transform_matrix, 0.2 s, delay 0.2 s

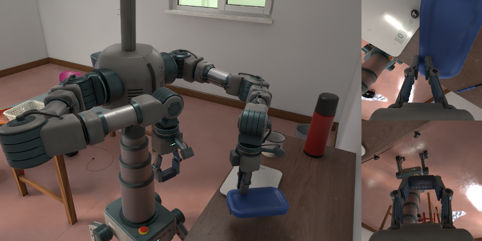R 384 -166 961, 0 0 -100, -15 -99 0, 49. L 542 -7 907, -1 1 -100, 77 -63 -1, 11. Base. Camera 856 -611 1480, -61 64 -47, 72 69 2
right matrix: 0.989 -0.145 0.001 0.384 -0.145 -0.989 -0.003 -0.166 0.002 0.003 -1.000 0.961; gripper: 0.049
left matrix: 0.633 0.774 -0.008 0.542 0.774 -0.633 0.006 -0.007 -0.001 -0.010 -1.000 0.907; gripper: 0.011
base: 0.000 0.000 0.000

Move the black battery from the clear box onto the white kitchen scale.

right matrix: 0.989 -0.145 0.001 0.384 -0.145 -0.989 -0.002 -0.166 0.001 0.002 -1.000 0.961; gripper: 0.039
left matrix: 0.698 0.716 0.009 0.571 0.716 -0.698 0.001 -0.048 0.007 0.006 -1.000 0.853; gripper: 0.000
